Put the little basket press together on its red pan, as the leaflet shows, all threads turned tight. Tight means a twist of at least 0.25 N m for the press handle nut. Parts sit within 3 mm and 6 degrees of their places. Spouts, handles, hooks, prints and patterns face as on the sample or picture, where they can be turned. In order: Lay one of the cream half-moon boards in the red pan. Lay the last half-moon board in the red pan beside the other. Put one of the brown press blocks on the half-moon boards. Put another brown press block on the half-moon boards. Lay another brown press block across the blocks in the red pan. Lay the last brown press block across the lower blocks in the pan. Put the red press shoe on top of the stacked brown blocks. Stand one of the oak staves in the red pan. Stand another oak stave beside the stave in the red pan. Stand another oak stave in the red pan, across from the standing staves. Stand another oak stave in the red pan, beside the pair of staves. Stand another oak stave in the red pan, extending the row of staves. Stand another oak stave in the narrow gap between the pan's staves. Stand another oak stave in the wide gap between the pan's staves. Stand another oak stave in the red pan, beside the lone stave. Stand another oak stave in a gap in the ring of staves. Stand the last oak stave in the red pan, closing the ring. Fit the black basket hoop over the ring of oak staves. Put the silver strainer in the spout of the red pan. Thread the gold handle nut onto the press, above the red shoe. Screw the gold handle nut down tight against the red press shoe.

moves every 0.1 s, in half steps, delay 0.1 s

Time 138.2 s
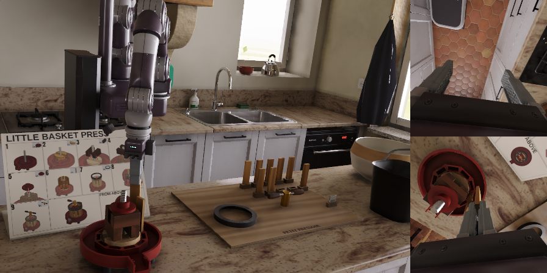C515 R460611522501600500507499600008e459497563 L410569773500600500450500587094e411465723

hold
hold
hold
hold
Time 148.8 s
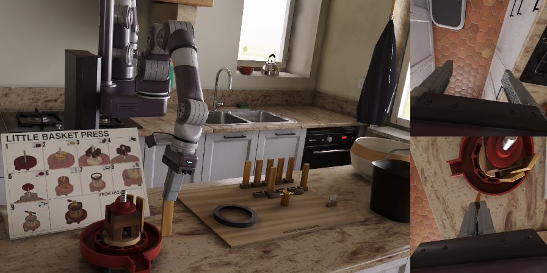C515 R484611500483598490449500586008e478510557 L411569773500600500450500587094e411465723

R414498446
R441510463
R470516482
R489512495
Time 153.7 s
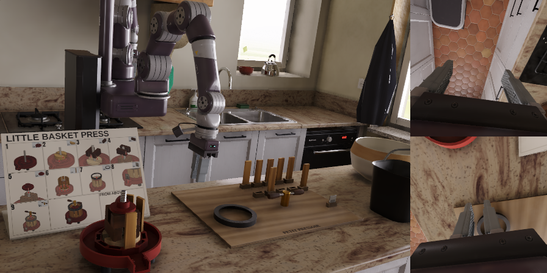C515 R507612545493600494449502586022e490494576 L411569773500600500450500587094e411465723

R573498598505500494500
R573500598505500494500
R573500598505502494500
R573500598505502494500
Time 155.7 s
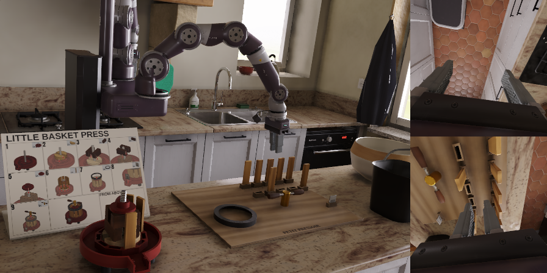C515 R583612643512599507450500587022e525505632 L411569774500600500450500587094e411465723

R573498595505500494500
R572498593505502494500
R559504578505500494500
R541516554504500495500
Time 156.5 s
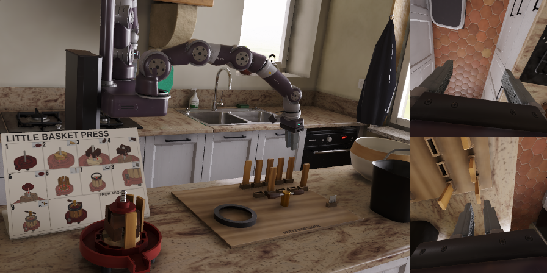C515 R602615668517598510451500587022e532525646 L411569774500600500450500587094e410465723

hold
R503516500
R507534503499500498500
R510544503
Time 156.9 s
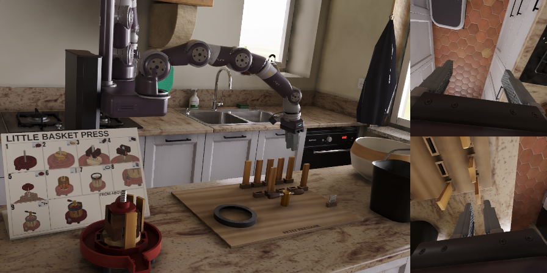C515 R602617668518598510451500587022e533527646 L411569774500600500450500587094e410465723

R510542503
R506536501
R503526500
R500514500
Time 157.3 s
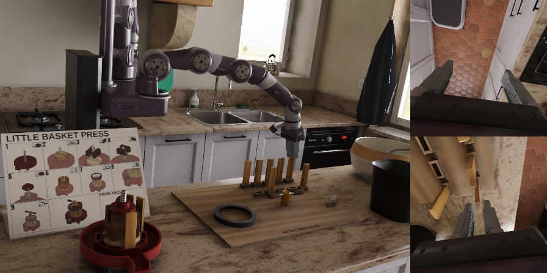C515 R605625669518598509451501587022e534537647 L411569774500600500450500587094e410465723

hold
hold
R497498500502500499478
hold
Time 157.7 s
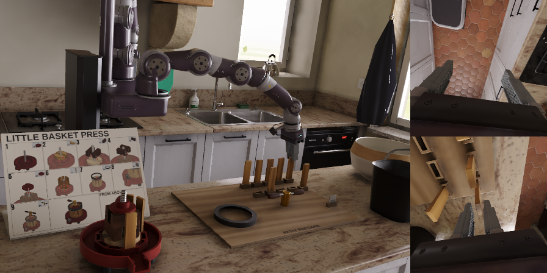C515 R605627669518598510451501587022e534540647 L411569774500600500450500587094e410465723

hold
hold
R499492498
R497476500
R497456500
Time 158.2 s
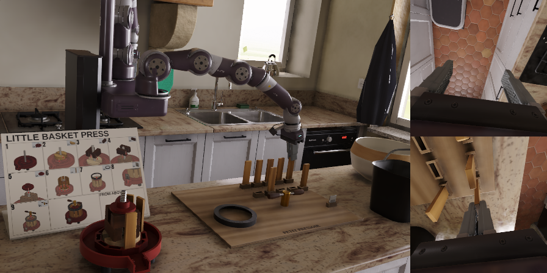C515 R605626669519598510451500587008e534539646 L411569774500600500450500587094e410465723

R497434500
R497416500
R497398500
R495388496498500501500
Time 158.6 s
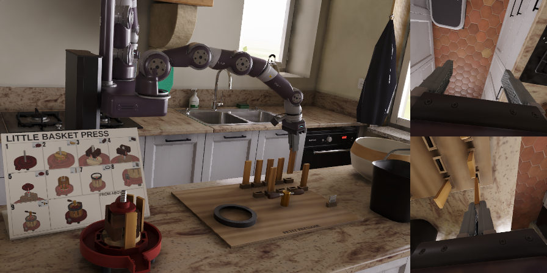C515 R605614669519598510451500587008e533528646 L411569774500600500450500587094e410465723

R489384488498502501500
R478390476500506503500
R462410454501514504500
R444434432501522504500
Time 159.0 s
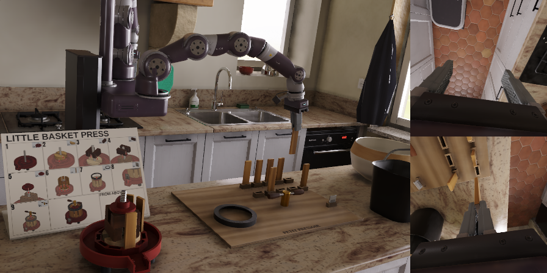C515 R603592667519598510453501588008e529511645 L411569774500600500450500587094e410465723

R431464414499528506500
R424490409499530506500
R422508406500530507500
R423514407499530506500
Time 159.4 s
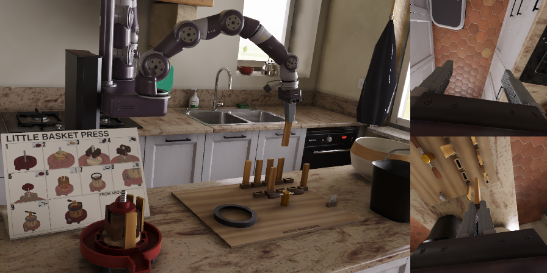C515 R591583652518598507469499595008e520493637 L411569774500600500450500587094e410465723

R423516407499530506500
R423516407499530506500
R423516407499532506500
R423516407498532504500
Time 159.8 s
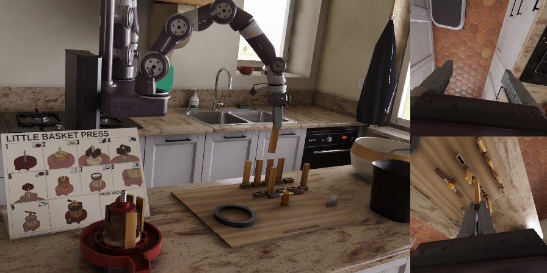C515 R576586633516599504489498599008e512485628 L411569774500600500450500587094e411465723

R423516407498530504500
R423516407498530504500
R423518407498532504500
R423518407498530504500
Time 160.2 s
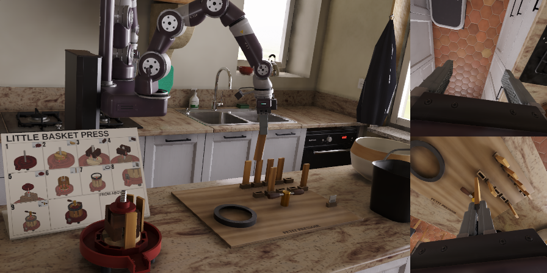C515 R560590614515599500511498599008e505481620 L411569774500600500450500587094e411465723

R424516409498530504500
R424516409497530502500
R424516409497532502500
R423518407497532502500
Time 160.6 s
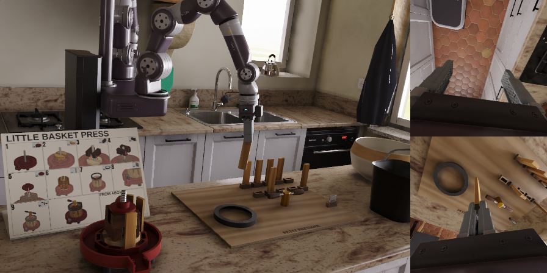C515 R545593596513599496532499595008e499479611 L411569773500600500450500587094e411465723

R423516407497530502500
R424516409496530501500
R424516409496530501500
R424516409498532501500
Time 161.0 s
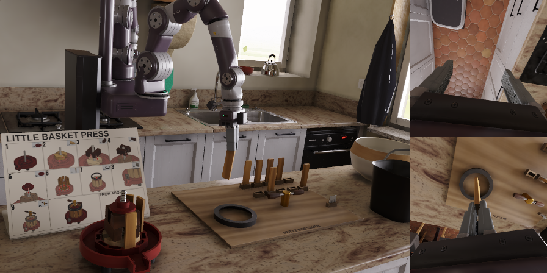C515 R530597577511599493551500586008e494480601 L411569773500600500450500587094e411465723

R424516409498532501500
R426516408496530501500
R424518409496530501500
R424518409496532501500
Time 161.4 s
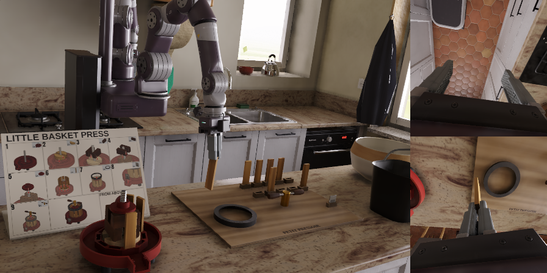C515 R515600558510599489568501573008e487482590 L411569773500600500450500587094e411465723

R424516409496532501500
R424516409494530499500
R424516409496530498500
R424516409496530498500
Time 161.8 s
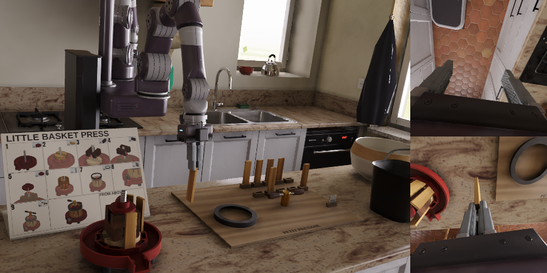C515 R500604540508599486583502556008e480487579 L411569773500600500450500587094e411465723

R424516409496532498500
R424516409494532499500
R427516409494530499500
R431516414496528498500
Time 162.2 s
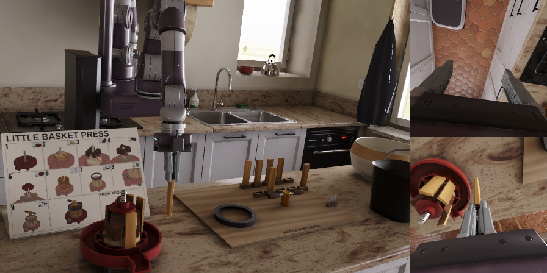C515 R485607521507598482593501537008e471493569 L411569773500600500450500587094e411465723

R448522439496520498500
R470526465497512500500
R488518487
R496506498498502501500
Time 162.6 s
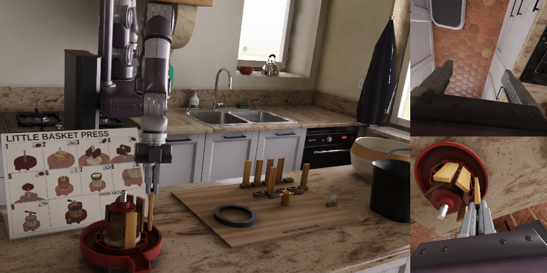C515 R474612507505598480597500524008e466500562 L410569773500600500450500587094e411465723

hold
hold
hold
hold
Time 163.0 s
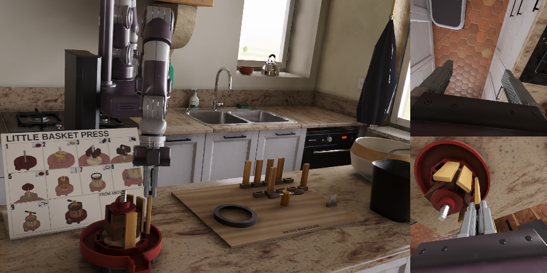C515 R473613507505598479597500523008e465501561 L411569773500600500450500587094e411465723

hold
R502498503
hold
hold
hold
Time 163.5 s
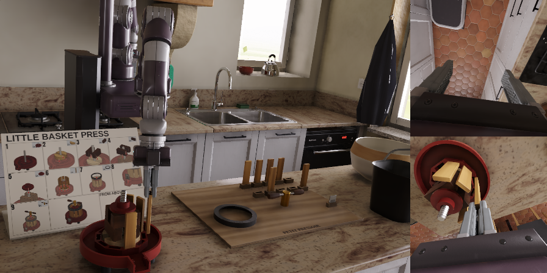C515 R473613507505598479597500523008e466501561 L411569773500600500450500587094e411465723

hold
R496500501
R492502499
R490502497500502500500
R492504499
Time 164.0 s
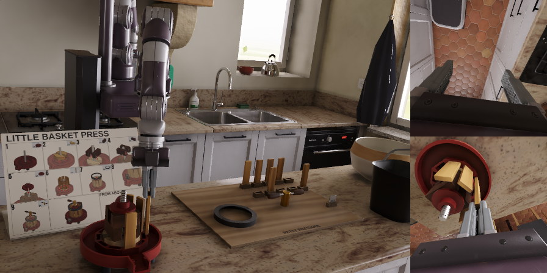C515 R472613506505598479597500523008e465502561 L411569773500600500450500587094e411465723

R493506500
R497508502
R501508502
R501510502
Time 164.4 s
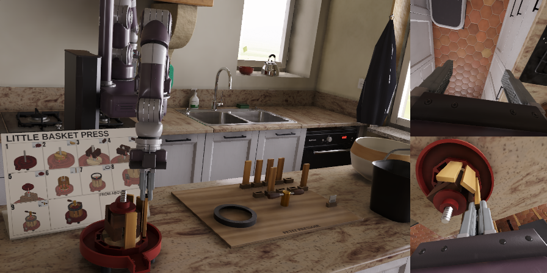C515 R471615506504598479598500522008e464503560 L410569773500600500450500587094e411465723

R501510502
R500510503
R501508504
R501508504
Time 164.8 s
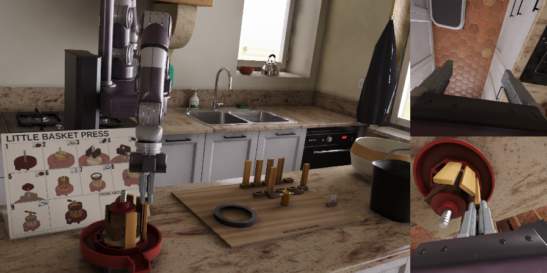C515 R471618506504598479598500522008e464505559 L411569773500600500450500587094e411465723

R501508502
R501508502
R501508502
hold
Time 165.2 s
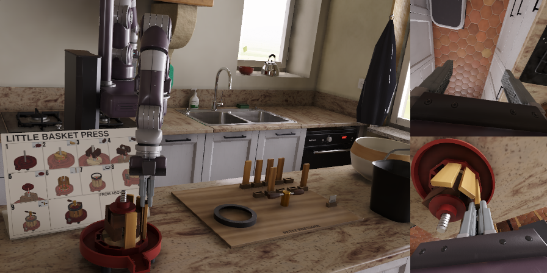C515 R471620506504598479598500522008e465507559 L411569773500600500450500587094e411465723

hold
R500498503500500500510
R500498503500500500508
hold
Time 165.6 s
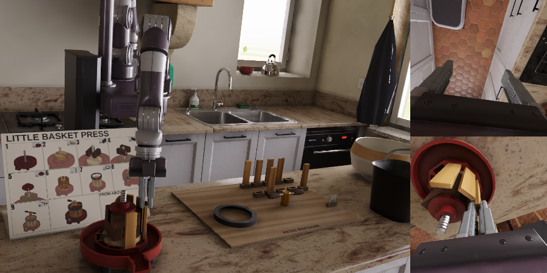C515 R471620506504598480598500522016e465507558 L411569773500600500450500587094e411465723

hold
hold
R501484504
R500464510
R514456527500494503500
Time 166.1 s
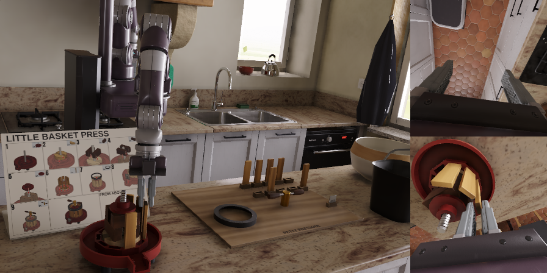C515 R471618506504598479598500522016e464506559 L411569773500600500450500587094e411465723

R536462546501484504500
R559474561501474509500
R576488571501468512506
R585496577501464512500
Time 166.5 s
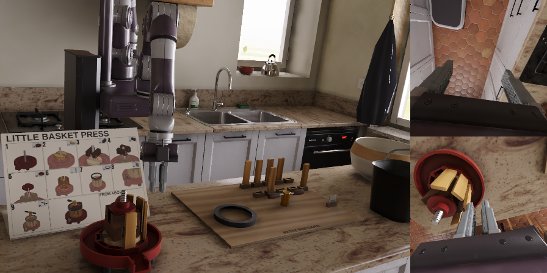C515 R479612516503598480594505535016e469498565 L410569773500600500450500587094e411465723

R586500578503462510500
R585500580504462512500
R581498582504462512500
R578498584503462510500
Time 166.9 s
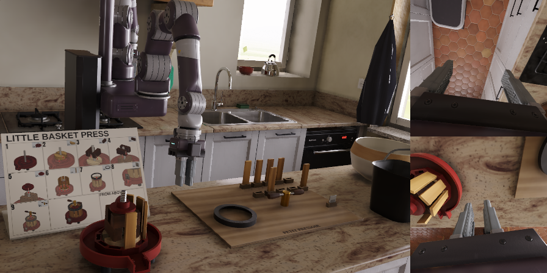C515 R497612531499598481581512558022e481495573 L411569773500600500450500587094e411465723

R575500587504464509500
R573500591505464511500
R569500593505462511500
R568500594505462511500
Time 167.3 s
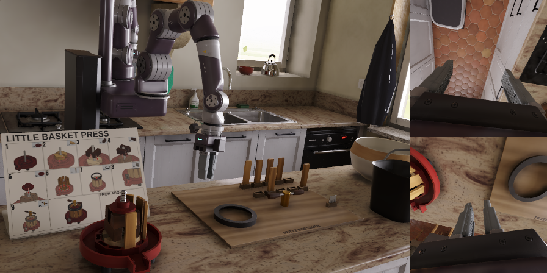C515 R513611549496598482562516577022e492494583 L411569773500600500450500587094e411465723

R562500596507462510500
R559500598507462510500
R555500601507464510500
R552498603506464508500
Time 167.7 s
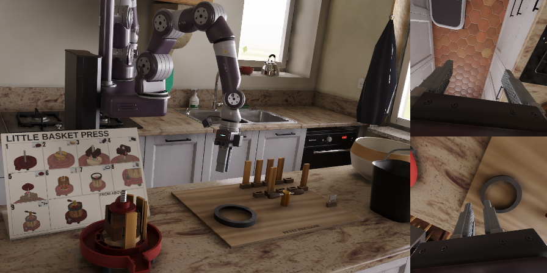C515 R526611568493598484537518591022e502493594 L411569773500600500450500587094e411465723

R549498605506464508500
R544500606507464510500
R544500606509464509500
R544500606509464509500
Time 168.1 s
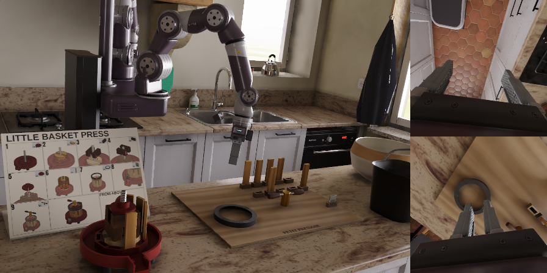C515 R536611590489598485512516598022e510493607 L411569773500600500450500587094e411465723

R544500606509464509500
R544500606510464510500
R544498606510464510500
R544498606509464509500
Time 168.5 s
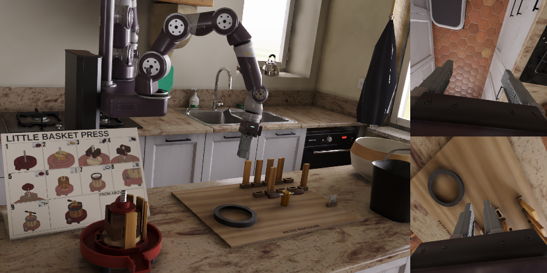C515 R545611612486598487486511598022e516495620 L411569774500600500450500587094e411465723

R543500607510464507500
R542500606510464507500
R542500603510466507500
R533508580509474506500
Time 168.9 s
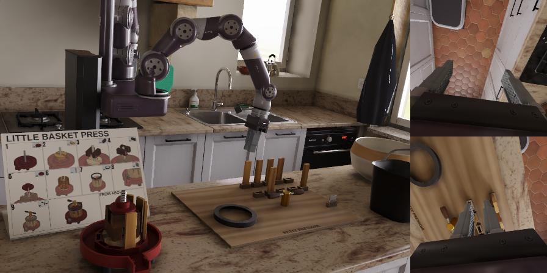C515 R554611633484598488460505592022e521499633 L411569774500600500450500587094e411465723

R518518549508484504500
R505518521504492502500
R500508507503496500500
hold
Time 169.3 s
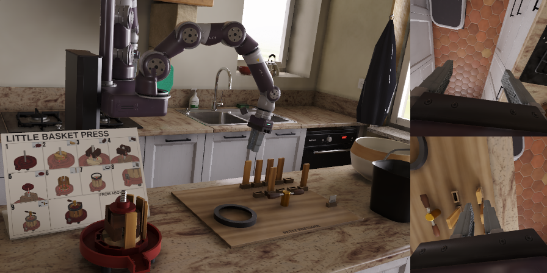C515 R558614643482598489451501587022e524505639 L411569774500600500450500587094e411465723

hold
hold
hold
hold
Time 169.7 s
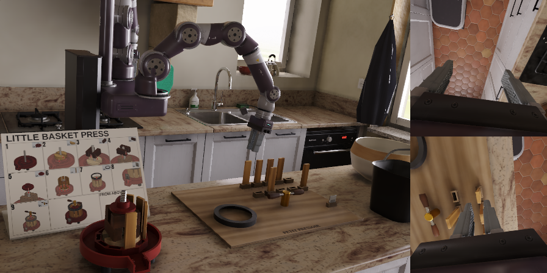C515 R558614643482598490450500587022e524505639 L411569774500600500450500587094e411465723

R498498497
hold
hold
hold
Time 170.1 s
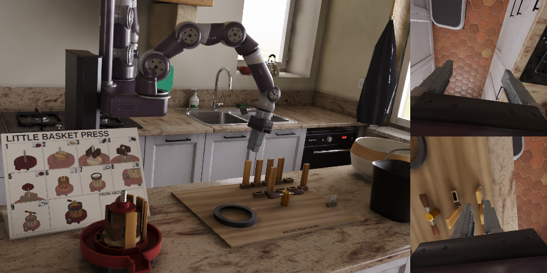C515 R558614643482598490450500587022e524505639 L411569774500600500450500587094e411465723

R495518496500502500500
R491536494
R487546492500502500500
R488544494
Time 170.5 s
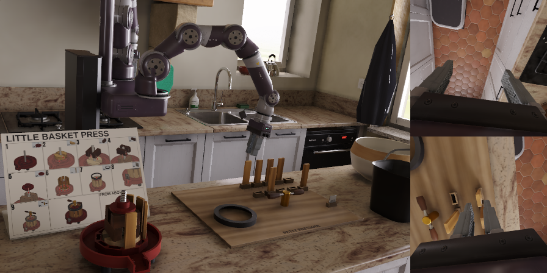C515 R557619642482598490451500587022e525507639 L411569774500600500450500587094e411465723

R489538495
R492528496
R493514497
R496504498500500497500
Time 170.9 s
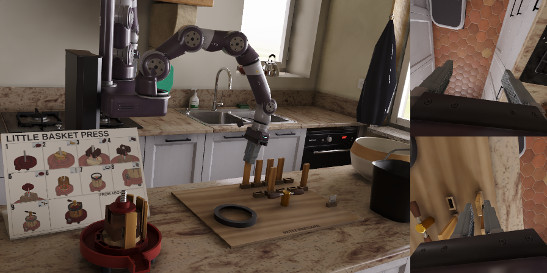C515 R555627641481598490452500587022e527513639 L411569774500600500450500587094e411465723

hold
hold
hold
R499498498500500500478
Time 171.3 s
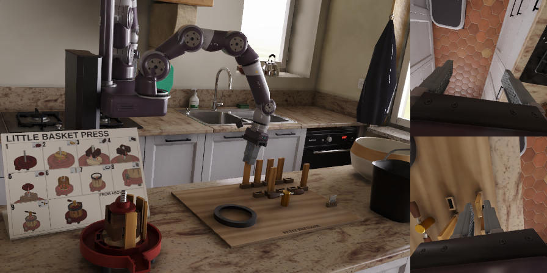C515 R555627641482598490452500587022e526513639 L411569774500600500450500587094e411465723

hold
hold
hold
R497486500
R497468500
